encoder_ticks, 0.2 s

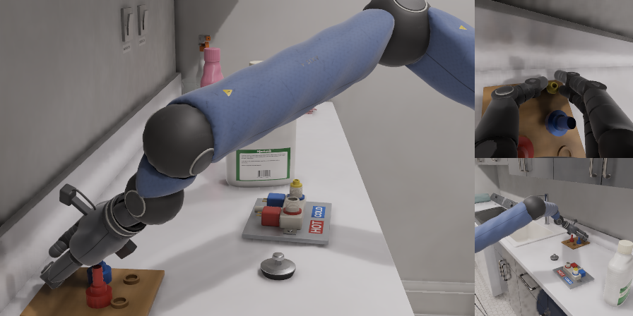R joints 118 8 -119 83 -69 -23 -112, 1046 -11 41, 77 -24 -60, -6 -95 30, 15, tips 0 -22 177, 15 10 178, -15 20 178. Torso joints 493. Base. Camera 506 693 469, 31 -90 -29, -94 -33 0
3390,2140,694,2992,1259,1782,777,15,0,-22,177,15,10,178,-15,20,178,493,0,0,2048

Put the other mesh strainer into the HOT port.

3390,2140,694,2992,1259,1782,777,11,0,-19,175,15,8,177,-15,17,177,493,0,0,2048
